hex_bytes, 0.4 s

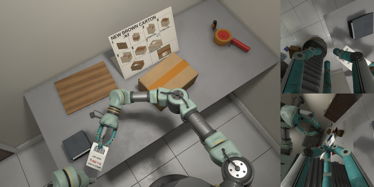R -179 1020 188, -33 18 -93, 6 98 16, 0, tips 0 -8 147, 6 4 146, -6 4 146. L -234 983 28, 0 100 0, -65 0 76, 37, tips 0 27 146, 23 -13 146, -23 -13 147. Base. Camera 1252, 0 92 40, 100 0 0

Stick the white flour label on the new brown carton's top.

8087F481D8097FE7F5FFF8008008008008008008008008008187F88037FC7F9800BBC8008008008008008008008008008105C7710
